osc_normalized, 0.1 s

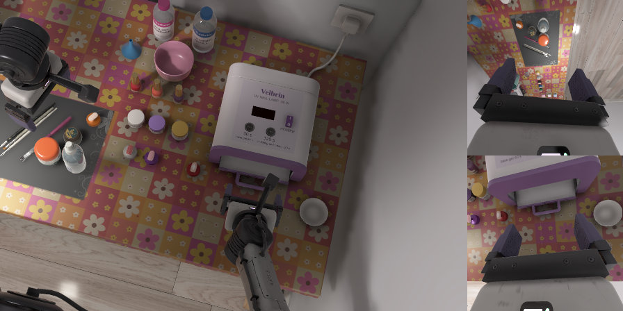R 445 -496 105, 72 3 -69, 5 -100 0, 94. L 440 -83 358, 0 -3 -100, -97 26 -1, 94. Camera 27 -415 1426, 36 -1 -93, 24 -96 11

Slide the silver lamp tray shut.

done
